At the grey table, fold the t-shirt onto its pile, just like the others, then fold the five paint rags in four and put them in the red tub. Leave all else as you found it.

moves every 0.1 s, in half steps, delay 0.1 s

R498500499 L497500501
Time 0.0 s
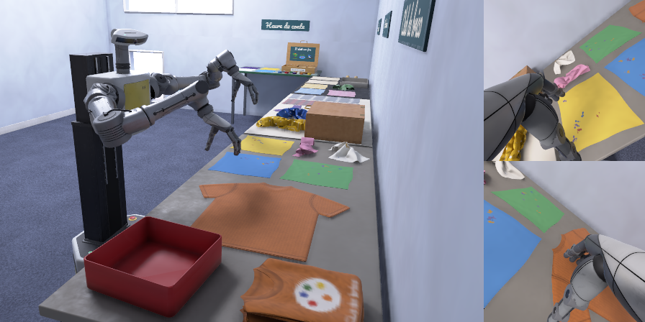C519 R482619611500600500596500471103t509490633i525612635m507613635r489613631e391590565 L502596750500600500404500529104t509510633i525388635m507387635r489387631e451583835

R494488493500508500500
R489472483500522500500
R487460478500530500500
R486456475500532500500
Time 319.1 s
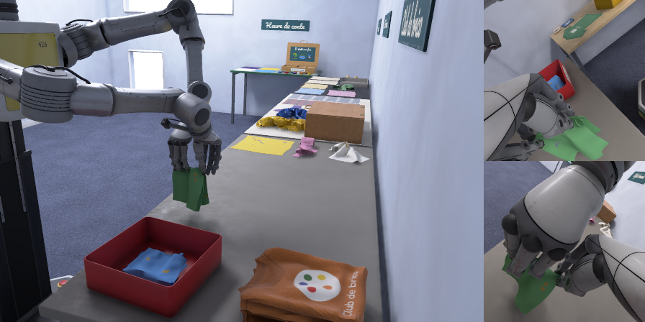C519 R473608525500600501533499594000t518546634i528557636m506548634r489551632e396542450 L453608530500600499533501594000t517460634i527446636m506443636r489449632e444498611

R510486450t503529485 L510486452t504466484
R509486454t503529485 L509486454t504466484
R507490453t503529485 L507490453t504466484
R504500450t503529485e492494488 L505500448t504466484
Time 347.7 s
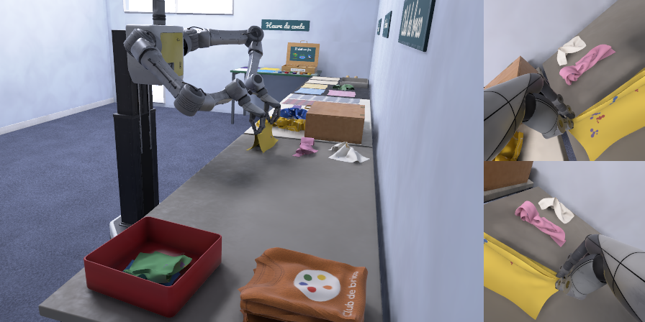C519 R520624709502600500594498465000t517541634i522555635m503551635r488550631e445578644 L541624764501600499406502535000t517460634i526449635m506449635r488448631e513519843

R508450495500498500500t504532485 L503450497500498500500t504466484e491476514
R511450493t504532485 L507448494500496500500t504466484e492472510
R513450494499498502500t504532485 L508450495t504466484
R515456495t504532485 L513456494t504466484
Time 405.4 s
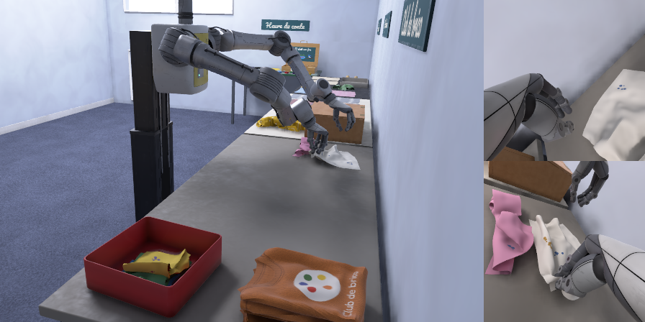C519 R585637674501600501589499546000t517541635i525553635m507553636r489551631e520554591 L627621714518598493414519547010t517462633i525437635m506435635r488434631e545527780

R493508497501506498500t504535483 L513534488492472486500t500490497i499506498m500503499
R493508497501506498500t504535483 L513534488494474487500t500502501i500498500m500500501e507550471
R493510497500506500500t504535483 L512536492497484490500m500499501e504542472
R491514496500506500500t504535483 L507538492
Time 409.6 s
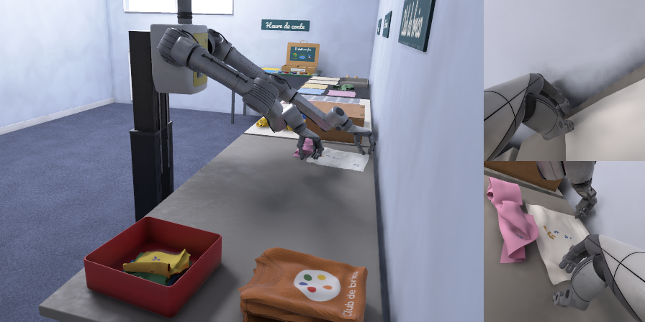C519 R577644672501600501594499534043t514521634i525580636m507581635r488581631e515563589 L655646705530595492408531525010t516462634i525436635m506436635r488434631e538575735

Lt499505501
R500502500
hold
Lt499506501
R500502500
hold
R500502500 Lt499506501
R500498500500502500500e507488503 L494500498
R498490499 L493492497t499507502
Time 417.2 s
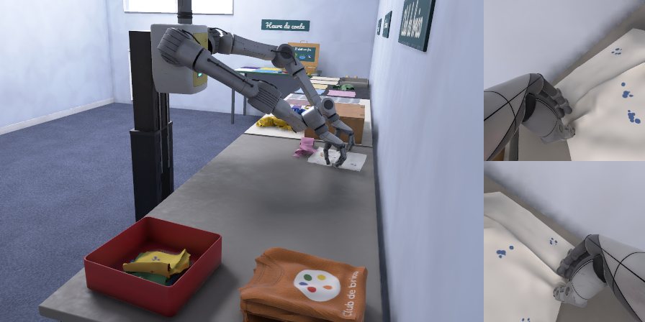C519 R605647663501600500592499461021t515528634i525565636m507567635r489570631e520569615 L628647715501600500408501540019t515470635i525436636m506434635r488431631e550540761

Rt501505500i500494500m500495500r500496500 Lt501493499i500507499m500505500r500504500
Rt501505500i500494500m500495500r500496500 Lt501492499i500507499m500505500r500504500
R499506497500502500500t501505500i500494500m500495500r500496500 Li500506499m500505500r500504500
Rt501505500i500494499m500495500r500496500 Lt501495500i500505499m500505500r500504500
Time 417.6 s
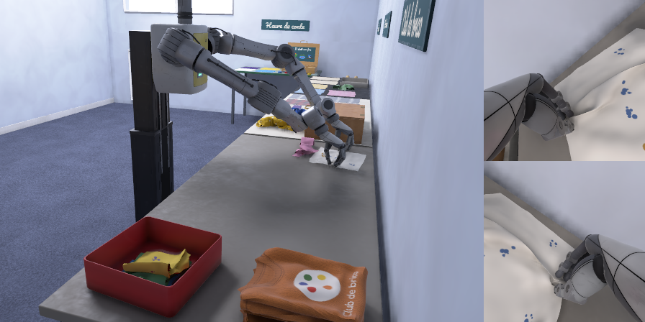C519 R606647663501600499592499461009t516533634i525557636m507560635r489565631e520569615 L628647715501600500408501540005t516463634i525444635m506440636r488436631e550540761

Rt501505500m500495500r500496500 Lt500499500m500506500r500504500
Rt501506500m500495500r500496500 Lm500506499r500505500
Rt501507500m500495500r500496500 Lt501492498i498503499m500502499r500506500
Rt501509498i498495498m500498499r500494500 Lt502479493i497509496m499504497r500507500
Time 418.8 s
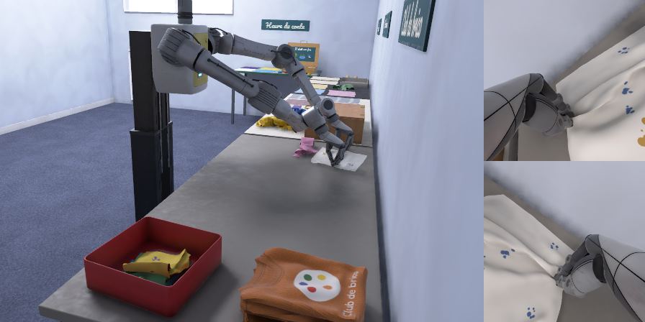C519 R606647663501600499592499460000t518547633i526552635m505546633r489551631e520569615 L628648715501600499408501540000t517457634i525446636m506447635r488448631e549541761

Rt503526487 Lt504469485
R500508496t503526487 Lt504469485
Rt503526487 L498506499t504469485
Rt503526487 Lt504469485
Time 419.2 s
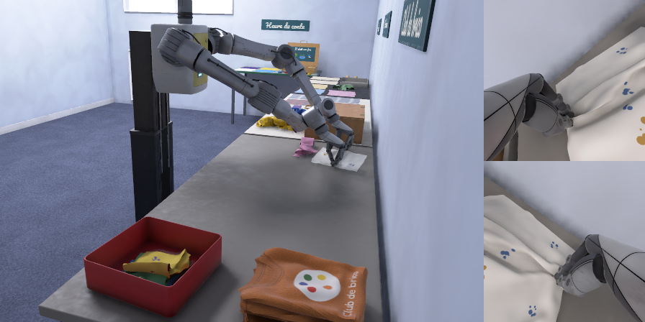C519 R606647663501600500592499460000t518547633i525553635m505544631r489551631e520569615 L628648715501600499408501540000t517457634i525446636m506447635r488448631e550541761

R499508497t503526487 Lt504469485
R500508496t503526487 L498506499t504469485
Rt503526487 L501506498t504469485
Rt503526487 Lt504469485
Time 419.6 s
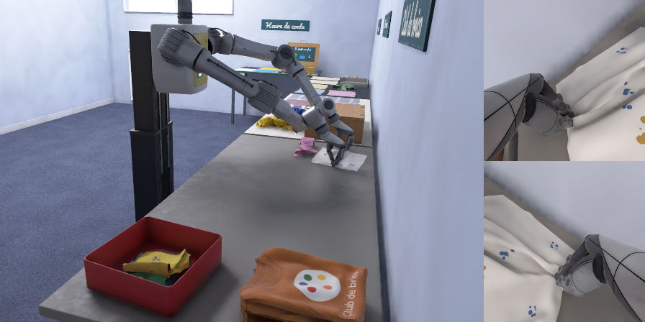C519 R606647663501600500592499460000t518547633i525553635m505544631r489551631e520569615 L629648715501600499408501540000t517457634i525446636m506447635r488448631e550541761

Rt503526487 Lt504469485
Rt503526487 Lt504469485
Rt503526487 Lt504469485
Rt503526487 Lt504469485
Rt503526487 Lt504469485
Rt503526487 Lt504469485
Rt503526487 Lt504469485
Rt503526487 Lt504469485
Rt503526487 Lt504469485
Rt503525487m500499499 L496506500t504469485
Rt501514493i498494498m501507502r500507501 Lt502479491i497511495m500501498r500495501
R496506499t497491500i501510500m501523505r500518502 L493506502t499499497i500492500m500489500r500489501
Rt496477502i500523500m500532504r500527501 L491506501t498514500i501483500m500482501r500476502
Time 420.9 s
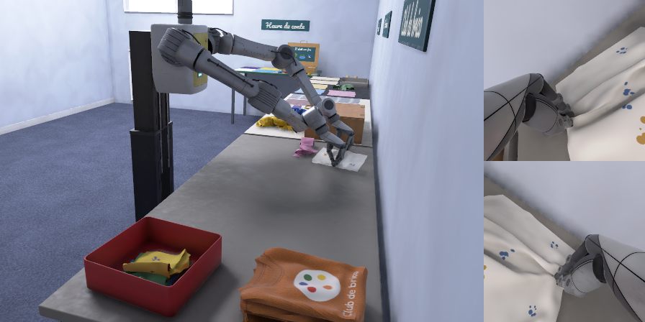C519 R606647663501600500592499460000t518547632i525554636m505547632r489556632e520569615 L629648715502600499408502540000t517457634i526445636m506446634r488445632e550541761

Rt495474503i501525500m501525503r500519499 L491506501t497517501i500482500m500486501r500482500
Rt497482501i499522499m501518501r500509498 L492504503t497515502i499482500m500488501r500490499
R494506498i498517498m501518501r500505499 L492504503t499509501i498488499
Rt499495499i498512498m501517501 L493506502i498493499m500497500
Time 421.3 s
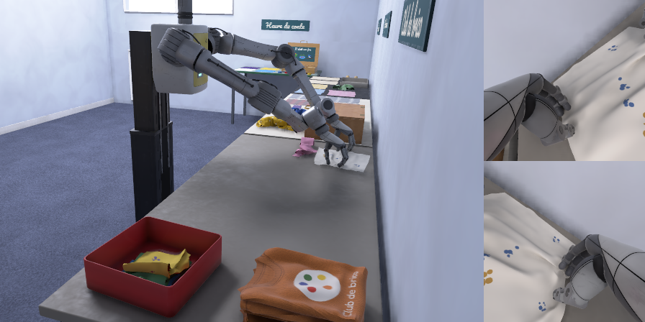C519 R606647663501600499592498460041t514523634i525583634m507579634r488579631e520569615 L628648715501600499408502540030t515471634i525423635m506426635r488426632e549540762

Rt499495500i499507500m500512501 L491506501t499505500i500501500
Rt499495500i501496502 L491504501t500501500i501498501r500501500
R494504500t500508499i501496501m499500500r500501500 L490504503t501491499i500503500m500502500r500502500
Rt502521496i500490500m500493499 L490504503t502481496i500507499m500505499
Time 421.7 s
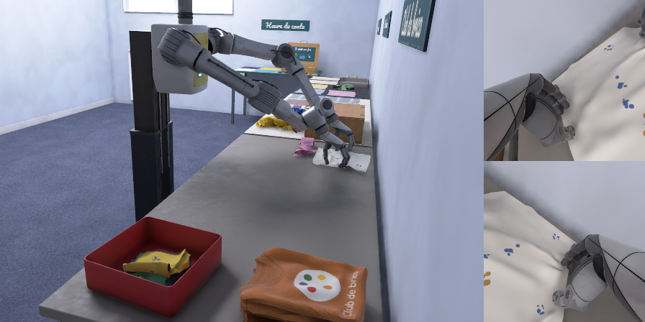C519 R606647663501600499592499460051t514521634i524587635m507589635r488581631e520569615 L627648715501600500408501540031t515472633i525421635m506426635r488426632e549540763

Rt503531492i499486498m500489499 Lt503473492i499514497m500507498
Rt502526492i499486498m500490499 Lt501483494i499510498r500502500
Rt496480504i501503501m500498502 L496502500t499497500i500503500m500503500r500504500
R496502499i501509502 Lt497507504i500498501m500501501r500504500
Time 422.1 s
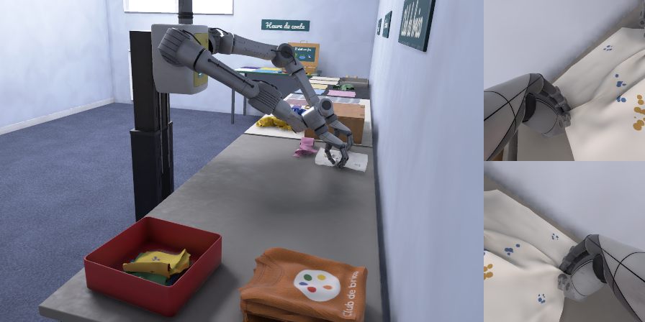C519 R606648663501600499592499460009t519550627i524572633m506578633r488582631e519569615 L626648716501600500408501540000t519448628i524433633m506433633r488429632e549540763

Lt497509504i501497501m500500501r500503500
Ri500502501m500503502 Lt498507503m500500501r500503500
Rt499495500 Lt498505502i501498501
Rt499496500m500503501 Lt499504501i500498501
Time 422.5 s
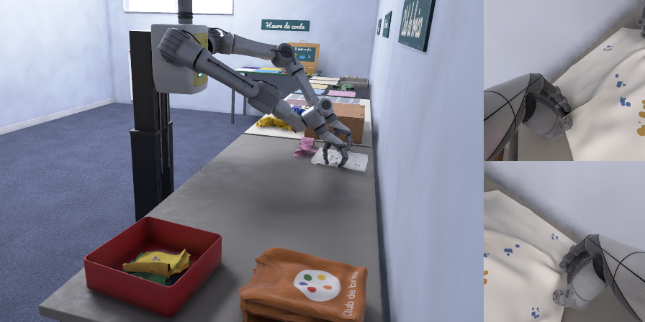C519 R605647663501600499592499460042t514521634i525581636m506579635r488582631e519569615 L626648716501600500408501540010t517458633i525430634m506434634r488433632e549539764

Rt499496500m500504501 Lt499503501i500498501r500502500
Lt499503501
Rm500504501
Rm500504501
Rt500499501 Lt499502501
Ri500500499m500505501
R498502499t500500501i500498499m500501500r500499500 L498500499t499504501i500498501m500499501r500499500
R498498499t500501500i500499500 L498496499t498509501i500495501m500494501r500493500
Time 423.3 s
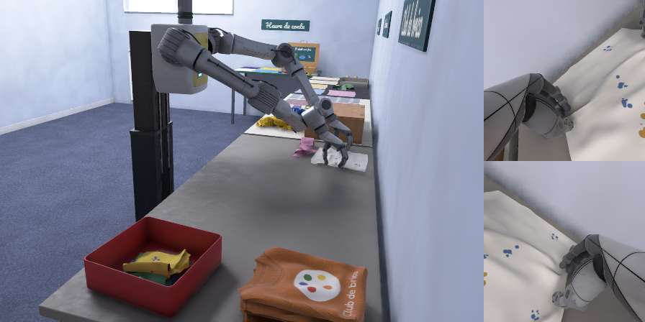C519 R605647663501600499592499460045t513520634i525581636m506581635r488582631e519569615 L626648716501600500408501540012t517460634i525429635m506434635r488435632e549539764

R498492499 L498490499t497515500i500493500m500488500r500487500
R496486499i500501500 L496484499t498515500i500493500m500487500r500487500
R497486497e508484497 L497484497r500491500
R501492496500498500500 L500492496500498500500
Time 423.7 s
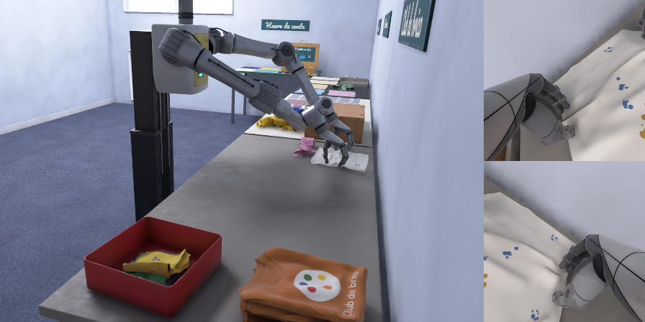C519 R605645663501600499592499460044t514521634i525580635m506581635r488581631e520567613 L626645716501600500408501540039t514476634i525421636m506421635r488422632e550536764

R505496498500496500500 L502498494
R509498499500494500500 L505498493500496500500t500501500
R507498498 L504498495
R505498498500496500500 L502498494500496500500
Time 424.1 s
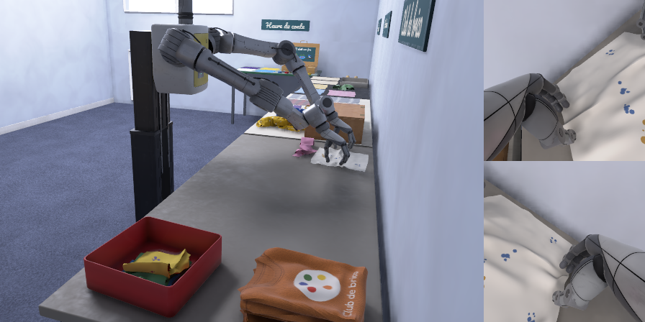C519 R607645663501600499593499463044t514521634i525581635m506581635r488581631e521566614 L627645715501600499407501538043t514479634i525420636m506419636r488419632e550535762

R505498498500496500500 L501498496502496501500
R504498500500496500500 L502498494502496501500
R504500500 L502498494500496500500
hold
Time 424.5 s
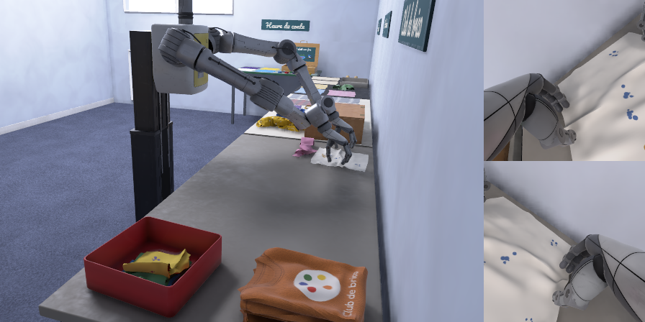C519 R609644663501600499594499465044t514521634i525581635m506581635r488581631e521566614 L628644714500600500406500535043t514479634i525420636m506419636r488419632e551534759

R499500497
hold
hold
hold
R496506499 L496506499
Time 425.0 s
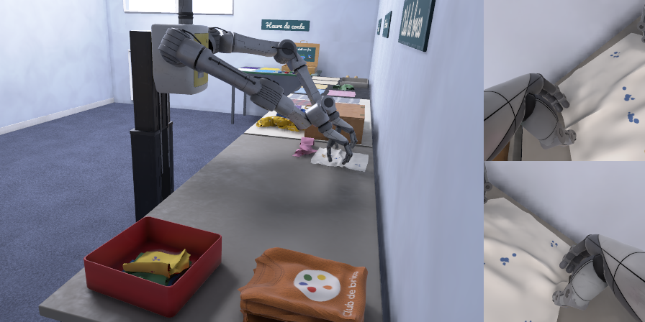C519 R609644663501600499594499465044t514521634i525581635m506581635r488581631e521566614 L628644714501600500406501534043t514479634i525420636m506419636r488419632e551534759

R496512499 L496512499
R496514499 L498514499
R498514499 L498514499
R498514499 L496514499
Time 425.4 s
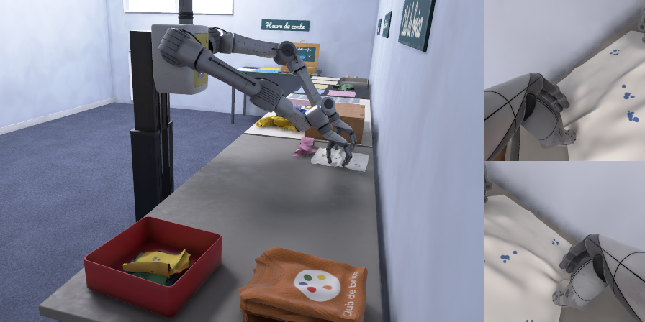C519 R609647663501600499594499465044t514521634i525581635m506581635r488581631e521567616 L628647714500600500406500534043t514479634i525420636m506419636r488419632e551537759

R498512499 L496512499
L496508499
hold
hold
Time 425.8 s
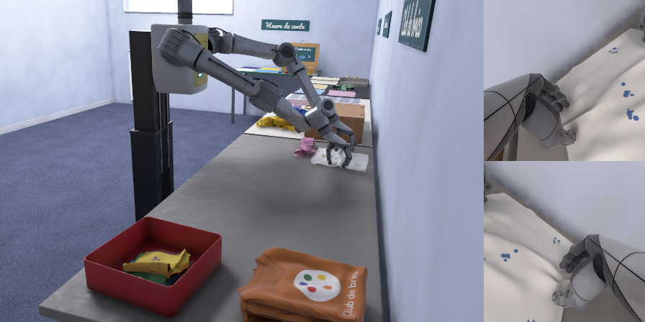C519 R609647663501600499594499465043t514521634i525581635m506581635r488581631e520568617 L628648714501600500406501534043t514479634i525420636m506419635r488419632e550538759

Rt500502500i500499500m500499500r500499500 Lt500498500i500503500m500502500r500503500
Rt501505500i500496500m500495500r500495500 Lt501495500i500506500m500505500r500506500
Li500506500
Rt501505500i500496500m500495500r500495500 Lt501495500i500506500m500505500r500506500
Rt501505500i500496500m500495500r500495500 Lt501496500i500506500m500505500r500506500
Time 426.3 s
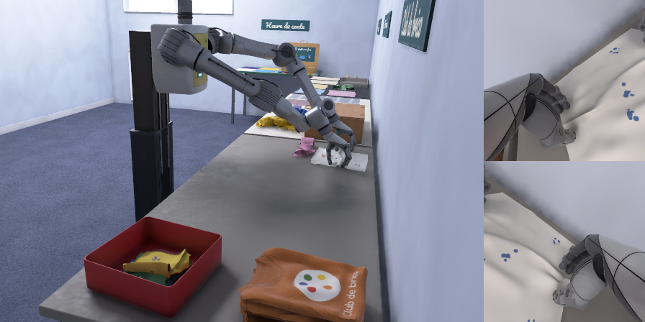C519 R609647663500600499594499465037t514524634i525577635m506577635r488577631e520568617 L628648714501600500406501534035t514476634i525425636m506424635r488425632e550539759

Ri500496500m500495500 Lt501496500i500506500m500505500r500506500
Rt501505500i500496500m500495500r500496500 Lt501495500i500507500m500505500r500506500
Rt501505500i500496500m500495500r500496500 L496508499t501495500i500507500m500505500r500506500
Rt501505500i500496500m500495500r500496500 Lt501495500i500507499m500505500r500506500
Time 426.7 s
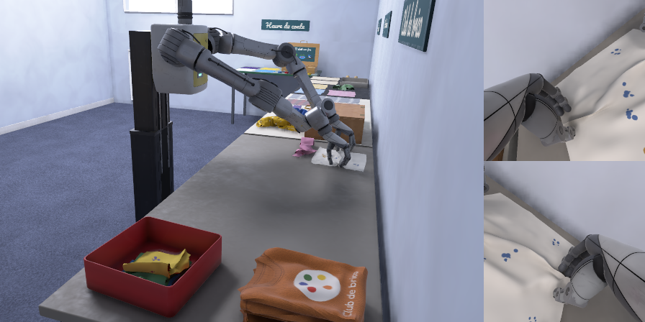C519 R609647663500600499594499465029t515527634i525573635m506571635r489572631e520568617 L628647714501600500406501534026t515472634i525432636m506429635r488432632e550539759

Rt501505500i500496500m500495500r500496500 L496508499t501495500i500507499m500505500r500506500
Rt501505500i500496500m500495500r500496500 Lt501495500i500506500m500505500r500506499
Rt501505500i500496500m500495500r500496500 Lt501494500i500505500m500505500r500506499
Rt501505500i500496500m500495500r500495500 Lt501494500i500506500m500505500r500506500
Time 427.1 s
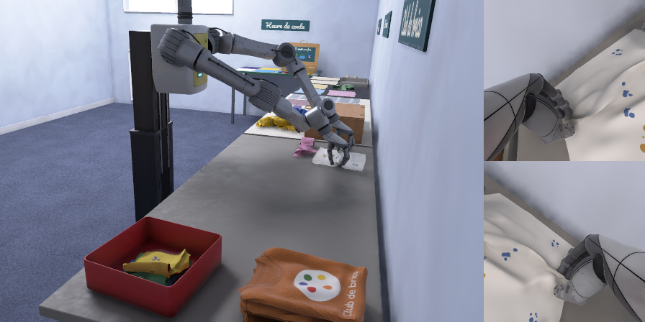C519 R609647663500600499594499465018t515531634i525568635m506565635r489566631e520568617 L628647714501600500406501534014t515468635i525440636m506436635r488440632e550538758

Rt501506500i500496500m500495500r500495500 Lt501493500i500506500m500505500
Rt501506500i500495500m500495500r500495500 Lt501494500i500506499m500505500r500505500
Rt501506500i500495500m500495500r500495500 Lt501494500m500505500
Rt501506500i500495500m500494500r500495500 Lt501497500i500503499m500506500
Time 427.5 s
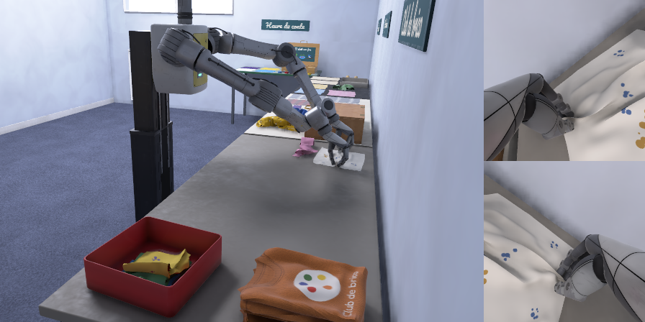C519 R609647663501600499594499465006t516537635i525561635m506558636r489560631e520568617 L628647714501600500406501534002t516462635i525446636m506442636r488447632e551538758

Rt501507500i500495500m500494500r500495500 Lm500506499
Rt501507500i500495500r500495500 Lt501489497i498506498m500503498
Rt501502499i500494499m500496499r500496500 Lt503476492i496512495m500505497
Rt501507498i500495499 Lt504465485i494518492m499508495
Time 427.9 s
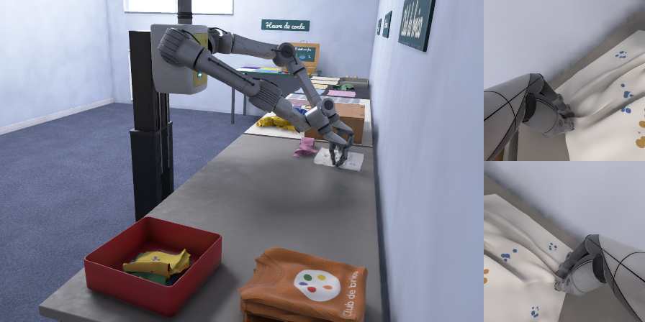C519 R609647663501600499594499465000t517539636i525557636m507554637r489553631e520568617 L628647714501600500406501534000t516462635i525447635m507445636r488448631e551538758

Rt503520494i498492497m500493497 Lt505463483i494520490m499510494
Rt504532488i496486494m499490495 Lt505464483i494519491m499509495
Rt505540482i495482491m498488493 Lt504465484
Rt505539482 Lt504466484
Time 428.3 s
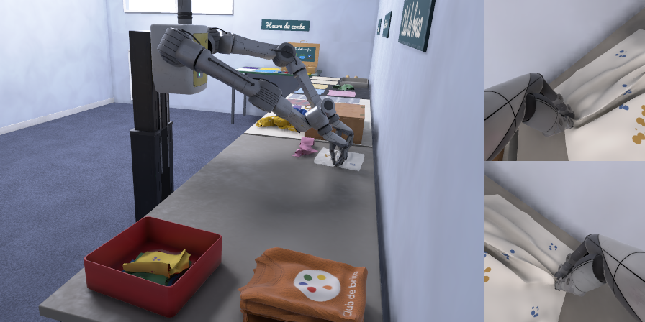C519 R609647663501600499594499465000t517541636i525555636m507554637r489552631e520568617 L628647714501600500406501534000t517459635i526448635m506447634r488449631e551539758

Rt505538482 Lt504465484
Rt505537482 L498508499t504465484
R500508496t505536482 Lt504465484
Rt505536482 L499508497t504466484
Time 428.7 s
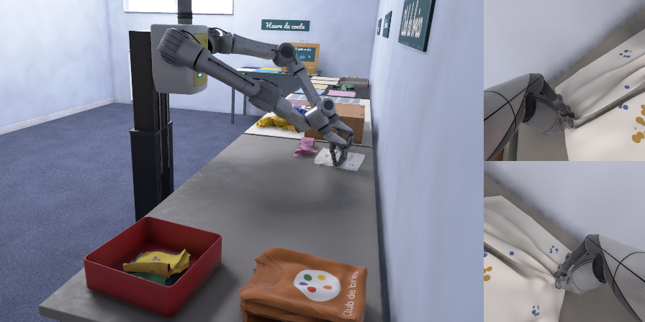C519 R609647663501600499594499465000t517543635i527555636m502553636r488550631e520568617 L628647714501600500406501534000t517458635i526447635m506447634r488449631e550539758

Rt505536482 Lt504465484
Rt505536482 Lt504465484
R499508497t505536482 L499508497t504465484
Rt505536482 Lt504466484
R500508496t505536482 Lt504466484
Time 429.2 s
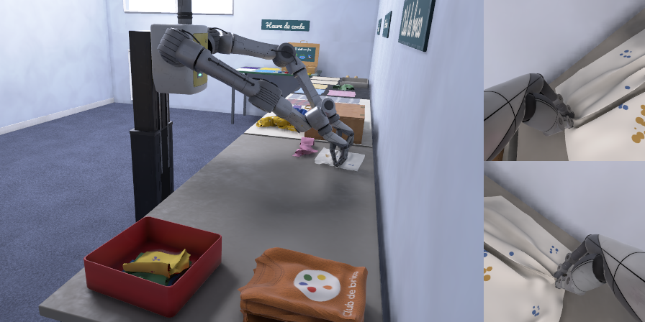C519 R609647663501600499594499465000t517543635i527555636m502553636r488550631e520568617 L628647714501600500406501534000t517458635i526447635m506447635r488449631e551539758

Rt505536482 L498508499t504466484
R501508496t505536482 Lt504466484
Rt505536482 L499508497t504466484
Rt505536482 Lt504466484
Rt505536482 Lt504466484
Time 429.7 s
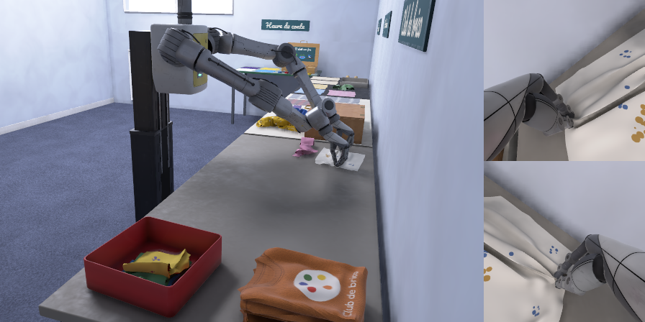C519 R610647663501600499594499465000t517543635i527555636m502553636r488550631e520568617 L629647714501600500406501534000t517458635i526447635m506447634r488449631e551539758

Rt505536482 L498508499t504466484
Rt505536482 Lt504466484
Rt505536482 Lt504466484
Rt505536482 Lt504466484
Rt505536482 Lt504466484
Rt505536482 Lt504466484
Rt505536482 Lt504466484
Rt505536482 Lt504466484
Rt505536482 Lt504466484
R497502497t505536482 L496502499t504466484
R497496497t505536482 L496496499t504466484
R499490497t505536482 L498490499t504466484
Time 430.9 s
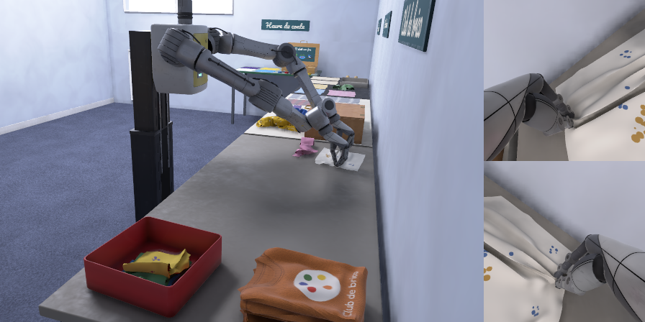C519 R610647663501600499594499465000t517543635i527555636m502553636r488550631e521568617 L629647714500600500406500534000t517458635i526447635m506447635r488449631e551538758

R496484499t505536482 L496484499t504466484
R496482499t505536482 L496482499t504466484
R496484499t505536482 L496484500t504466484
R497486497t505536482 L497486501t504466484
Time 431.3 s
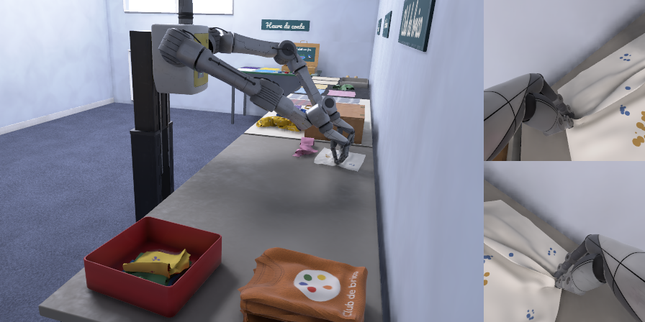C519 R610644663501600499594499465000t517543635i527555636m502553636r488550631e521566615 L629644714501600500406501534000t517458635i526447635m506447634r488449631e551535758

R496486499t505536482 L498484499t504466484
R498476499t505536482e507480494 L499474497t504466484
R498466499t505536482e509474493 L496464499t504466484
R496460499t505536482e507472488 L496458499t504466484
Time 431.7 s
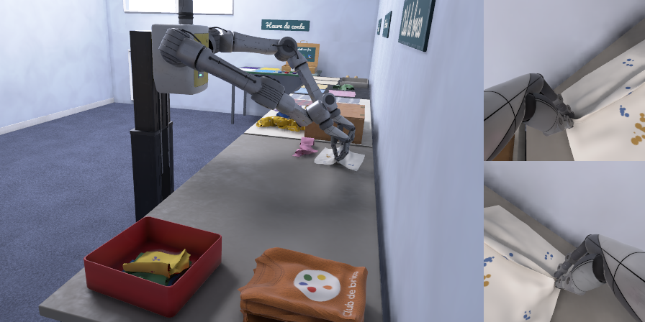C519 R610638663501600499594499465000t517543635i527555636m502553636r488550631e522563612 L629638714501600500406501534000t517458635i526447635m506447635r488449631e551529759

R497462497t505536482 L496462499t504466484
R498478499t505536482 L498476499t504466484
R498492499t505536482 Lt504466484
Rt505536482 Lt504466484
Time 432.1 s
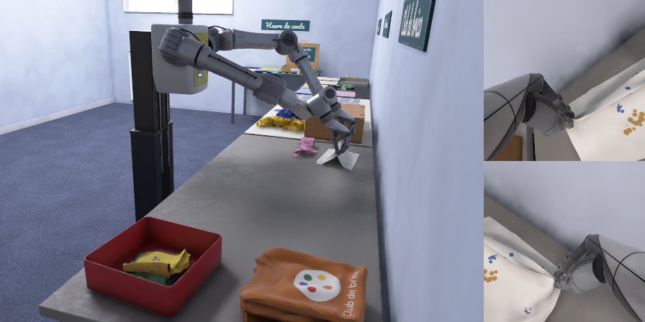C519 R610633663501600499594499465000t517543635i527555636m502553636r488550631e523560611 L629633714501600500406501534000t517458635i526447635m506447635r488449631e551523759

Rt505536482 Lt504466484
Rt505536482 Lt504466484
Rt505536482 Lt504466484
Rt505536482 Lt504466484
Rt505536482 Lt504466484
Rt505536482 Lt504466484
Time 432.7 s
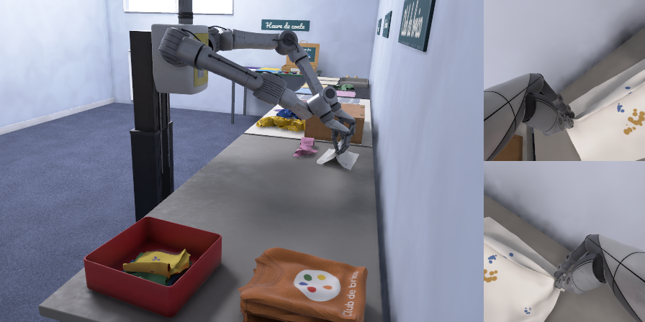C519 R610633663501600499594499465000t517543635i527555636m502553636r488550631e523559610 L629633714501600500406501534000t517458635i526447635m506447635r488449631e551523759

Rt505536482 Lt504466484
Rt505536482 Lt504466484
Rt505536482 Lt504466484
Rt505536482 Lt504466484
Rt505536482 Lt504466484
Rt505536482 Lt504466484
Rt505536482 Lt504466484
Rt505536482 Lt504466484
Rt505536482 Lt504466484
Rt505536482 Lt504466484
R498498499t505536482 L496496499t504466484
R496478499t505536482 L496478499t504466484
R496456499t505536482 L496456499t504466484
R494446498t505536482 L494446498t504466484
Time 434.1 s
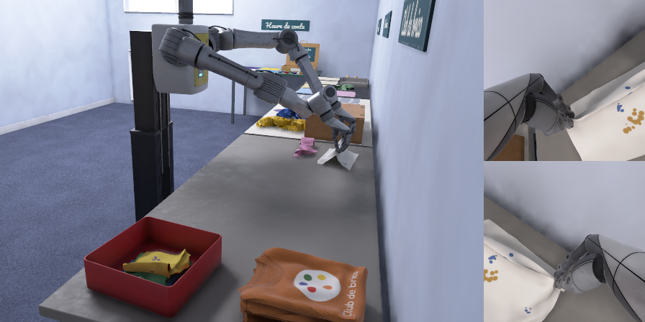C519 R610628663501600499594499465000t517543635i527555636m502553636r488550631e524557609 L629629714501600499406501534000t517458635i526447635m506447635r488449631e551519759

R494448500502498501500t505536482 L494446498t504466484
R496446499t505536482e509466488 L496446499t504466484
R496448499t505536482e510464491 L494446500t504466484
R489452500500498500500t505536482e507466488 L485452499500498500500t504466484
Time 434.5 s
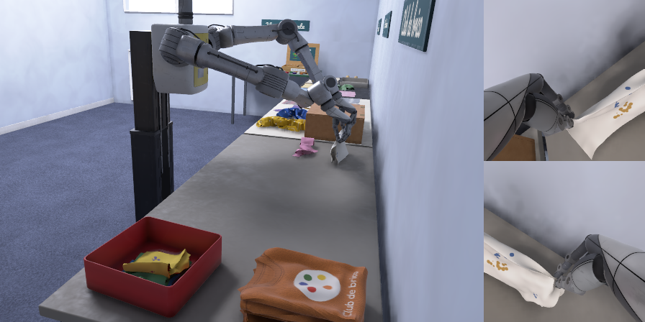C519 R610618663501600500594499466000t517543635i527555636m502553636r488550631e525553606 L628618714501600499406501534000t517458635i526447635m506447635r488449631e551510759

R483456500t505536482 L478456502502496501500t504466484
R481456499500496500500t505536482 L473456503502496501500t504466484
R482458497500494500500t505536482 L473458503500496500500t504466484
R482460497t505536482 L473460503500496500500t504466484
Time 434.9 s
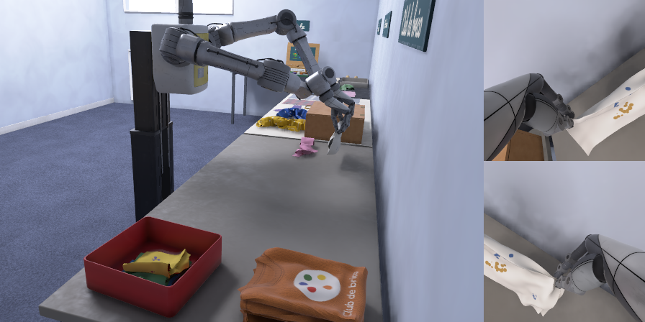C519 R606607663502600500595498469000t517543635i527555636m502553636r488550631e525545600 L623607714501600500405501532000t517458635i526447635m506447635r488449631e547497762

R482462497499496502500t505536482 L471462502502494501500t504466484e487466512
R473472498499494502500t505536482 L462472498502494501500t504466484
R462484494500494500500t505536482 L452486497500496500500t504466484
R458492493500496500500t505536482 L448490495500496500500t504466484e489488524
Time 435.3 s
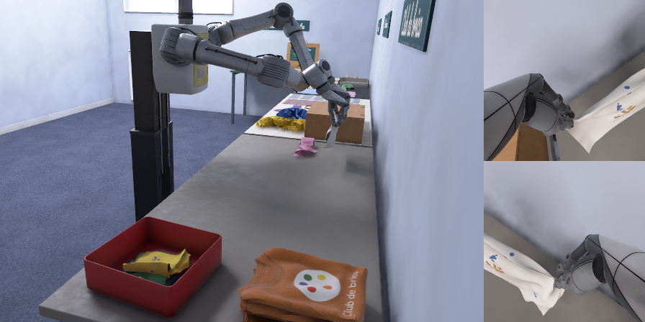C519 R601601663501600500596499472000t517543635i527555636m502553636r488550631e524543595 L616601714501600500404501528000t517458635i526447635m506447635r488449631e544491767

R458492493500496500500t505536482 L448492495500496500500t504466484e490496526
R457494494501496503500t505536482 L448494495500496500500t504466484e489498528
R457494494499496502500t505536482 L449494498499494502500t504466484e489500528
R457492494500494500500t505536482 L449492498501494503500t504466484e489502528
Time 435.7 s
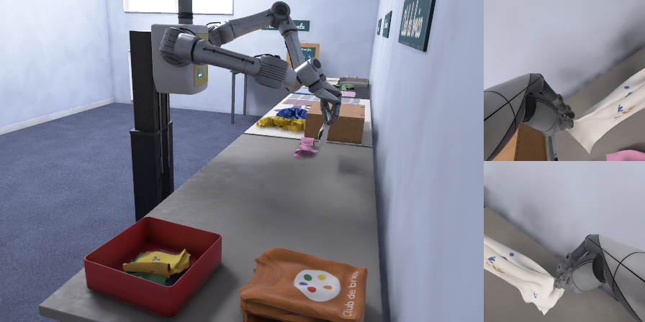C519 R593599661501600500597499475000t517543635i527555636m502553636r488550631e523542591 L607599714501600500403502525000t517458635i526447635m506447635r488449631e542491773

R458492493500494500500t505536482 L448494495502496501500t504466484e491506529
R458492493t505536482 L446494495500496500500t504466484e492510527
R458492493499496502500t505536482 L448492495500496500500t504466484e490510526
R457494494501494503500t505536482 L448494495500496500500t504466484e491512524
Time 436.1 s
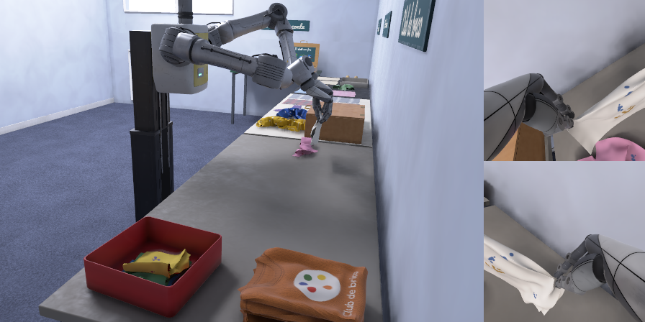C519 R584597660502600500598498478000t517543635i527555636m502553636r488550631e520541585 L596597713501600500402501522000t517458635i526447635m506447635r488449631e539492781

R462494494t505536482 L452494497500496500500t504466484e492516527
R475496497500498500500t505536483 L469496497t504466484e496510516
R490500498t505536483 Lt504466484
Rt505535483 Lt504466484
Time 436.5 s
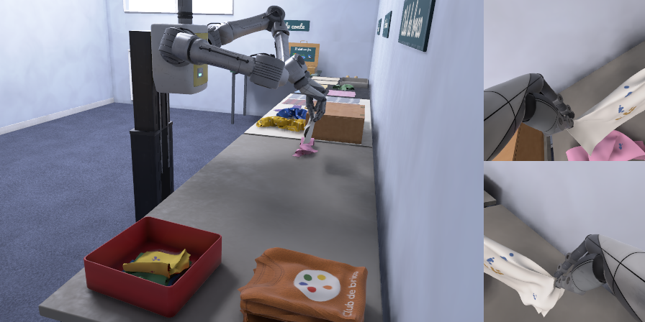C519 R578596660502600500598498481000t517544635i527555636m502553636r488550631e519541581 L588596713502600500402502519000t517458635i526447635m506447635r488449631e537495786

Rt505535483 Lt504466484
R496500499t505535483 Lt504466484
Rt505535483 Lt504466484
Rt505535483 Lt504466484
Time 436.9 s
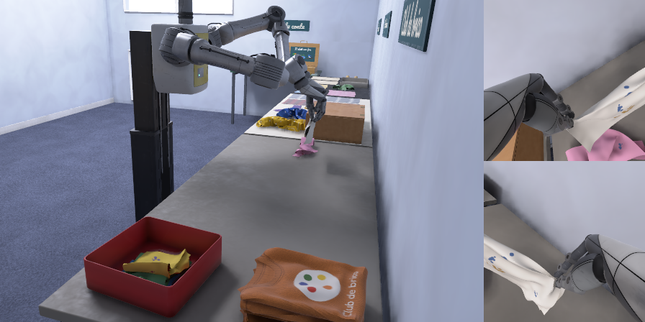C519 R578596659501600500598499481000t517544635i527555636m502553636r488551631e518541581 L589596713501600500402501519000t517458635i526447635m506447635r488449631e537495786

Rt505535483 Lt504466484
Rt505535483 L498500499t504466484
Rt505535483 Lt504466484
Rt505535483 Lt504466484
